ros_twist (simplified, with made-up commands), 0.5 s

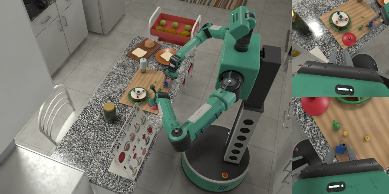R 497 -161 39, 21 36 -91, 88 -48 1, 41. L 510 182 201, 35 -45 -82, -79 -62 1, 22. Base. Camera 212 1365 1647, 19 -63 -75, -96 -27 -1

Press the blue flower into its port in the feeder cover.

right_twist: {linear: {x: 0.002, y: -0.001, z: 0.001}, angular: {x: 0.00, y: 0.00, z: 0.00}}
right_gripper: {position: 0.034}
left_twist: {linear: {x: 0.000, y: 0.000, z: 0.000}, angular: {x: 0.00, y: 0.00, z: 0.00}}
left_gripper: {position: 0.022}
cmd_vel: {linear: {x: 0.000, y: 0.000}, angular: {z: 0.000}}
